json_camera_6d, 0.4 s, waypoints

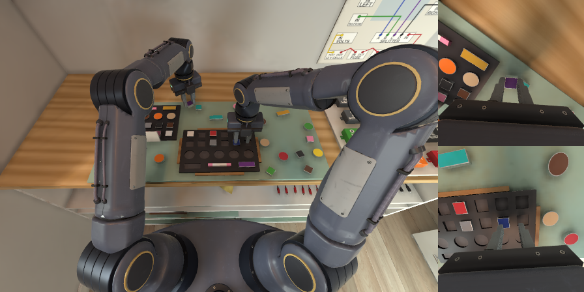R 82 -24 687, 0 55 84, 100 -1 1, 31. L -125 -184 793, 0 55 84, 85 -44 29, 25. Base. Head -1 56. Camera 611, 0 -55 -84
{"right": {"position": [0.082, -0.024, 0.687], "rotation": [-0.017, -0.837, 0.547, 1.000, -0.013, 0.011], "gripper": 0.031}, "left": {"position": [-0.125, -0.184, 0.793], "rotation": [-0.524, -0.711, 0.469, 0.852, -0.438, 0.288], "gripper": 0.025}, "base": [0.000, 0.000, 0.000], "head": [-0.014, 0.986]}

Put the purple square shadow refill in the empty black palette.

{"right": {"position": [0.170, -0.001, 0.666], "rotation": [-0.017, -0.837, 0.547, 1.000, -0.013, 0.011], "gripper": 0.045}, "left": {"position": [-0.071, -0.133, 0.745], "rotation": [-0.351, -0.783, 0.514, 0.936, -0.294, 0.192], "gripper": 0.019}, "base": [0.000, 0.000, 0.000], "head": [-0.013, 0.985]}
